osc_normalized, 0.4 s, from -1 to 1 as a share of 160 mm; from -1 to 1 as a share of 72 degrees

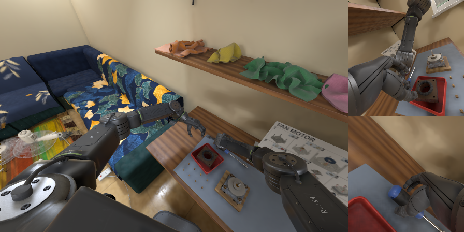R 627 -133 41, 0 0 -100, 89 -45 0, 48, tips 13 9 105, 20 70 105, 5 70 106, -8 34 55, -18 33 50. L 532 33 212, -22 -37 -90, -13 93 -35, 49, tips 13 -8 104, 20 -70 106, 5 -70 105, -8 -34 55, -18 -33 50. Base. Camera 132 27 752, 66 23 -71, 33 -94 0

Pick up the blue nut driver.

[0.000, 0.000, 0.000, 0.000, 0.000, 0.000, 0.23, 0.000, 0.037, 0.000, 0.000, -0.041, 0.006, 0.000, -0.047, 0.000, 0.000, 0.000, 0.000, 0.000, 0.000, 0.000, 0.000, 0.000, 0.000, 0.000, 0.000, 0.000, -0.23, 0.000, 0.000, 0.000, 0.000, 0.000, 0.000, 0.000, 0.000, 0.000, 0.000, 0.000, 0.000, 0.000, 0.000, 0.000, 0.000, 0.000, 0.000]
